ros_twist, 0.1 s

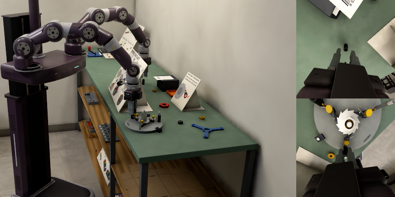R 513 51 52, 1 0 -100, -1 -100 0, 15. L 271 631 63, 0 1 -100, -34 -94 -1, 32. Base. Camera 1349 -1484 756, -41 85 -34, 89 45 4

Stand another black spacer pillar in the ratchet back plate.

right_twist: {linear: {x: 0.001, y: 0.000, z: 0.087}, angular: {x: 0.00, y: 0.00, z: 0.00}}
right_gripper: {position: 0.030}
left_twist: {linear: {x: 0.009, y: -0.002, z: -0.067}, angular: {x: -0.01, y: -0.04, z: 0.00}}
left_gripper: {position: 0.032}
cmd_vel: {linear: {x: 0.000, y: 0.000}, angular: {z: 0.00}}
